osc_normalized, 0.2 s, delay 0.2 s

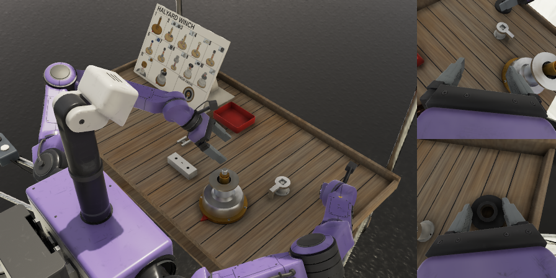R 737 -184 26, 64 36 -68, 49 -87 0, 68. L 548 130 107, 46 -57 -68, -78 -63 0, 94. Base. Camera -183 -618 1070, 50 56 -66, 75 -66 1

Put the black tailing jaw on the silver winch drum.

[-0.002, -0.005, -0.003, 0.000, 0.000, 0.000, 0.26, 0.000, 0.000, 0.000, 0.000, 0.000, 0.000, -1.00, 0.000, 0.000, 0.000]
